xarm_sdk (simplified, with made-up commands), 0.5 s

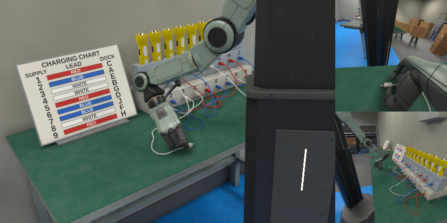R 147 331 14, 13 -40 -91, -95 -30 0, 15, tips 22 32 129, 23 80 131, 8 53 89, -13 49 79. Base. Camera -877 123 599, 89 23 -40, 22 -97 -7
arm.set_servo_cartesian([147.5, 331.2, 14.3, -180.0, -25.1, -72.5])
arm.set_gripper_position(113)
arm.move_thumb(22.4, 32.0, 128.8)
arm.move_index(23.4, 80.2, 130.6)
arm.move_middle(8.0, 52.7, 89.4)
arm.move_ring(-13.4, 48.8, 79.2)
base.move(0.0, 0.0, 0.0)

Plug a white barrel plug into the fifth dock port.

arm.set_servo_cartesian([146.9, 326.5, -2.3, -180.0, -25.1, -72.5])
arm.move_thumb(22.5, 32.0, 128.8)
arm.move_index(23.0, 80.9, 130.5)
arm.move_middle(8.0, 52.6, 89.0)
arm.move_ring(-13.4, 48.8, 79.3)
